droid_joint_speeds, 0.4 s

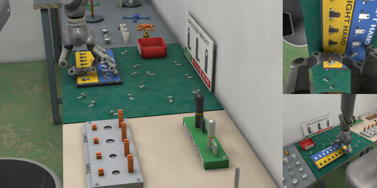R joints -1 31 -10 137 25 13 -42, 421 -49 803, 4 0 -100, 100 6 4, 1, tips 0 -14 158, 30 111 167, 0 11 160, -30 110 168. Torso joints 758. Camera 521 -1571 1446, 6 90 -43, 100 -8 -2

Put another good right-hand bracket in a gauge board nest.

[0.00, 0.00, 0.00, 0.00, 0.00, 0.00, 0.00, 0.94, 0.000, -0.008, 0.000, 0.000, 0.004, -0.002, 0.000, 0.008, 0.000, 0.000, 0.007, -0.004, 0.000]
